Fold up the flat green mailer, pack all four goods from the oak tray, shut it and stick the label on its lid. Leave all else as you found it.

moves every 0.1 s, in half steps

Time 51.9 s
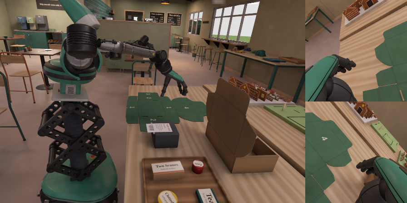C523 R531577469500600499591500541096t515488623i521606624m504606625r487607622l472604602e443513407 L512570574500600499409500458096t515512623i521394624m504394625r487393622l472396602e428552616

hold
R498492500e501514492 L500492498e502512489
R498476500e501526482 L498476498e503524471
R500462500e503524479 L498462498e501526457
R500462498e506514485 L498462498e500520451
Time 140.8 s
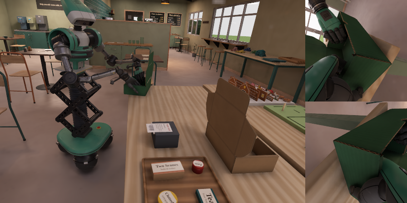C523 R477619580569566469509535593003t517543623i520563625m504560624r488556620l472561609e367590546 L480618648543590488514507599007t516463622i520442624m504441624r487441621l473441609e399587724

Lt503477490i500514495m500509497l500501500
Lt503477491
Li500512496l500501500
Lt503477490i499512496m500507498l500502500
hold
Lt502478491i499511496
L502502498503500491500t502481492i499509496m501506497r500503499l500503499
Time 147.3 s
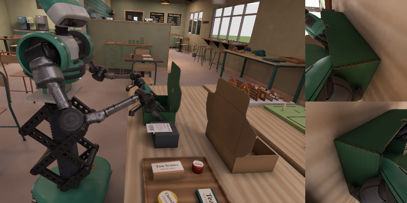C523 R522619469574565487486535592004t517543623i520564624m504560624r488557620l473561609e425590408 L509619535570570513489493599004t514463623i521444625m504444626r488444621l473443609e402589592

hold
hold
hold
hold
R500500500500500500500 L500500500500500500500
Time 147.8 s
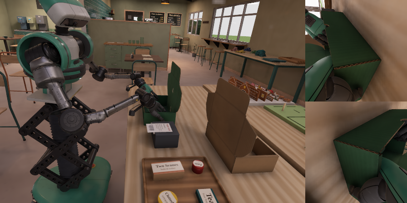C523 R522619469574566487485535593004t517543623i520564625m504560624r488557620l473561609e425590408 L509619535569571513489493599004t514463623i521444625m504444626r488444621l473443609e402589592

hold
Lt500484494r500502499
Rt498515493l500499500
Rt498514494i500493498 Lt500486495i499508497m501505498
Rt499506497i500497499m500498499 Lt500493498i500504499m500502499r500501500
Rt500499500i500501500m500501500l500501500 Lt501500500i500499500m500499500r500499500
R500502500t500499500r500501500l500502500 L500502500500500498500t500501500r500498500l500499500
Rt500499500i500502500m500502500r500502500l500503500 Lt500501500i500498500m500498500r500498500l500498500
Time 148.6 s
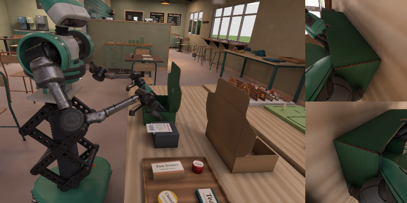C523 R522619469574566487485535593008t517541624i520566625m504562625r488558620l473562609e425590408 L509618535569571513489493599008t514465624i521442625m504442626r487443621l473443609e402589592

Rt500498500i500502500m500502500r500503500l500503500 Lt500502500i500498500m500498500r500497500l500497500
Rt500496500i500504500m500504500r500505500l500505500 Lt500504500i500496500m500496500r500496500l500495500
Rt499483500i500511500m500510500r500510501l500509500 Lt500510500i500490500m500489499r500491500l500492500
Rt498474500i501516501m500514501r500511501l500512500 Lt500515501i500486500m500488499r500486500l500487501
Rt498469499i501516501m500515501r500514501l500513500 Lt501511500m500488499r500487500
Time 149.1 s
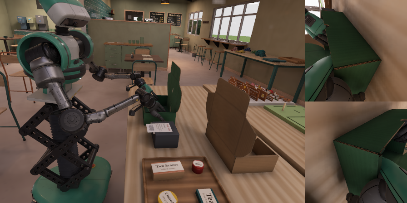C523 R522619469574566487486535593041t516521624i520580625m504574625r488569621l473574609e425590408 L509619535569571513489493599032t514477624i521430625m504431625r487431621l473431610e402589592

Rt499485500i501509500m500509500r500512501l500510500 Lt501506500m500493500l499490500
Rt499497500r500509500l500507500
Ri501505500r500505500 Li500499500
Ri501505500
hold
Ri501506500
R500502500 L500500500
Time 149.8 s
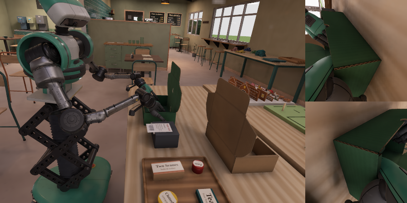C523 R522619469574566487486535593054t515513624i520583625m504580625r488581622l473583609e425590408 L509619535569571513489493599040t515481624i521426625m504426625r487425621l472423609e402589592

R494476499507502507500i501506500 L496474501499502504500
R487440496521506519500i501507500 L488438500496502513500
R483412495531510525500i501500500 L484410501495500519500
R480408491533512527500i500495500 L480406501494498523500
R480416467528518522500i499493500 L483416517483486521500
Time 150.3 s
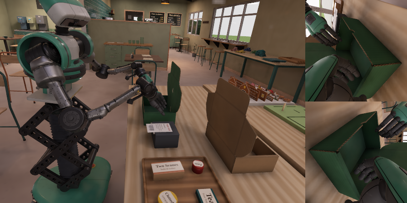C523 R518602468561579497489512599055t515513624i522586625m504580625r488581622l473583609e427587407 L505601535559580510489496599040t515481624i521426625m504426625r487425621l472423609e408585595

R483428434518526511500i499493500 L486432537472470517500
R482444406511534502500e460496454 L488452553465458512500e463504512
R484456389506538497500i500498500e449498452 L491466556463454506500
R486468381506538497500 L493476558462452504500
R490474378506534499500 L494478560463452506500
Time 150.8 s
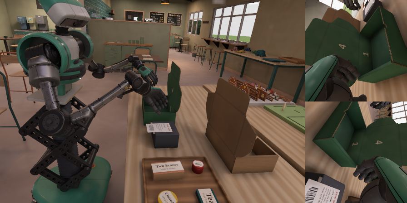C523 R514589441558580486520502598052t515513624i521580625m504580625r488581622l473583609e417586395 L502591549549587503452524584040t515481624i521426625m504426625r487425621l472423609e399585598

R492478378509528503500 L496478560464452506500
R494480375513524506500e458488468 L495478558464452504500
R493482373515522508500e466492477 L493476558464452504500
R493484373515522508500 L491478558463452506500
R493484373515522508500 L493478558463454506500
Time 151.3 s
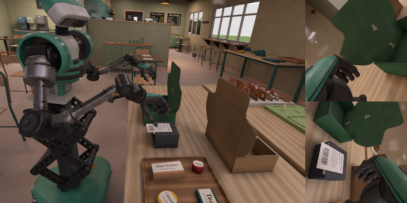C523 R511585408551585486540491591052t515513624i521580625m504580625r488581622l473583609e407583387 L501585564545589492422544545040t515481624i521426625m504426625r487425621l472423609e388590595

R493482373515520508500 L495478558464454504500e482528464
R493482373515520508500 L495484541476466504500
R493482373515522508500 L497494519490484502500
R493482373515522508500
R494484375515522508500
